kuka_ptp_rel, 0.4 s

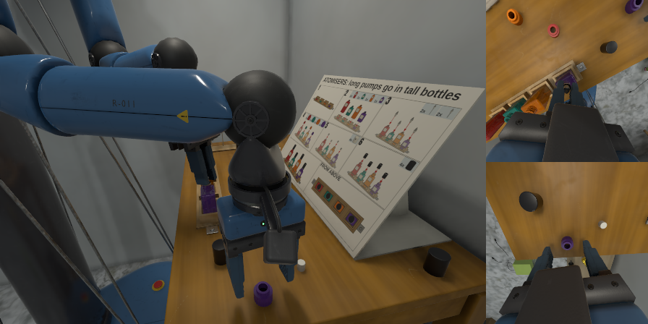R joints 22 -2 88 0 -86 -119, 394 -339 46, 0 0 -100, 99 12 0, 61. L joints -55 5 89 -2 -86 13, 331 -125 101, 12 -10 -99, -67 -74 0, 15. Torso joints 783. Base. Camera 341 -562 315, 14 91 -40, 98 -18 -5

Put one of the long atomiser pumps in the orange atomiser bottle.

L: PTP_REL {A1 0.00, A2 -0.02, A3 1.14, A4 0.00, A5 -1.12, A6 -0.05}
L: GRIP(25.7)
